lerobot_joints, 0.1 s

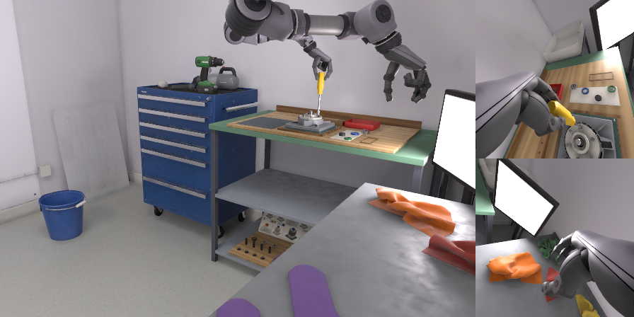R joints -21 28 114 11 -56 26, 380 -400 1120, 0 0 -100, 98 -18 0, 53, tips 15 13 124, 24 81 125, 5 81 126, -11 40 66, -27 38 59. L joints -6 26 102 31 -58 -2, 455 385 1109, -1 -5 -100, -99 13 0, 21, tips 16 -25 124, 22 -61 126, 5 -61 124, -12 -43 55, -28 -40 51. Torso joints 795. Base. Camera -215 -1330 1243, 15 95 -29, 99 -15 1
{"right_j1.pos": -21.4, "right_j2.pos": 28.1, "right_j3.pos": 114.4, "right_j4.pos": 10.8, "right_j5.pos": -56.4, "right_j6.pos": 25.9, "right_grip.pos": 55, "right_thumb_x.pos": 14.8, "right_thumb_y.pos": 13.2, "right_thumb_z.pos": 124.3, "right_index_x.pos": 23.6, "right_index_y.pos": 80.7, "right_index_z.pos": 125.3, "right_middle_x.pos": 5.0, "right_middle_y.pos": 80.9, "right_middle_z.pos": 125.7, "right_ring_x.pos": -11.3, "right_ring_y.pos": 39.7, "right_ring_z.pos": 66.0, "right_little_x.pos": -27.1, "right_little_y.pos": 37.8, "right_little_z.pos": 59.1, "left_j1.pos": -5.8, "left_j2.pos": 26.3, "left_j3.pos": 101.9, "left_j4.pos": 30.5, "left_j5.pos": -58.1, "left_j6.pos": -2.2, "left_grip.pos": 22, "left_thumb_x.pos": 16.0, "left_thumb_y.pos": -25.2, "left_thumb_z.pos": 124.2, "left_index_x.pos": 21.7, "left_index_y.pos": -61.1, "left_index_z.pos": 125.5, "left_middle_x.pos": 5.0, "left_middle_y.pos": -61.2, "left_middle_z.pos": 124.2, "left_ring_x.pos": -11.8, "left_ring_y.pos": -42.7, "left_ring_z.pos": 55.2, "left_little_x.pos": -27.7, "left_little_y.pos": -40.0, "left_little_z.pos": 50.9, "t1.pos": 795.3, "forward.pos": 0.0, "left.pos": 0.0, "turn_left.pos": 0.0}

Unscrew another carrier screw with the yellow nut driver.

{"right_j1.pos": -21.4, "right_j2.pos": 28.1, "right_j3.pos": 114.5, "right_j4.pos": 10.8, "right_j5.pos": -56.4, "right_j6.pos": 25.9, "right_grip.pos": 55, "right_thumb_x.pos": 15.4, "right_thumb_y.pos": 12.5, "right_thumb_z.pos": 124.1, "right_index_x.pos": 23.8, "right_index_y.pos": 81.2, "right_index_z.pos": 125.3, "right_middle_x.pos": 5.0, "right_middle_y.pos": 80.7, "right_middle_z.pos": 125.7, "right_ring_x.pos": -11.4, "right_ring_y.pos": 39.7, "right_ring_z.pos": 66.1, "right_little_x.pos": -27.1, "right_little_y.pos": 37.8, "right_little_z.pos": 59.2, "left_j1.pos": -5.7, "left_j2.pos": 15.0, "left_j3.pos": 101.4, "left_j4.pos": -0.2, "left_j5.pos": -60.8, "left_j6.pos": 29.6, "left_grip.pos": 6, "left_thumb_x.pos": 21.3, "left_thumb_y.pos": -63.2, "left_thumb_z.pos": 108.1, "left_index_x.pos": 19.7, "left_index_y.pos": -41.5, "left_index_z.pos": 116.9, "left_middle_x.pos": 5.0, "left_middle_y.pos": -40.9, "left_middle_z.pos": 112.8, "left_ring_x.pos": -11.6, "left_ring_y.pos": -42.5, "left_ring_z.pos": 55.5, "left_little_x.pos": -27.4, "left_little_y.pos": -39.5, "left_little_z.pos": 51.1, "t1.pos": 795.1, "forward.pos": 0.0, "left.pos": 0.0, "turn_left.pos": 0.0}
